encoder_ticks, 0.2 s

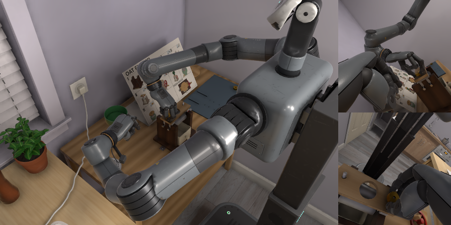R joints 71 16 -68 73 107 -99 -106, 458 65 191, -1 0 -100, -100 7 1, 20, tips 17 29 123, 25 66 125, 6 65 124, -13 41 66. L joints 11 84 -47 98 -3 57 55, 459 242 245, 16 -65 -74, -18 72 -67, 0, tips 23 -44 80, 24 -48 124, 6 -44 75, -13 -40 67. Torso joints 755. Base. Camera -179 725 1090, 50 -52 -69, -72 -69 0
2853,2231,1271,2882,3262,917,846,20,17,29,123,25,66,125,6,65,124,-13,41,66,2171,3001,1511,3165,2015,2699,2677,0,23,-44,80,24,-48,124,6,-44,75,-13,-40,67,755,0,0,2048

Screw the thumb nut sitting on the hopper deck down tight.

2834,2263,1283,2922,3261,963,933,3,21,63,107,24,48,118,6,49,116,-13,41,63,2170,3003,1512,3168,2016,2697,2677,0,23,-45,80,24,-47,124,6,-43,75,-13,-40,66,755,0,0,2048
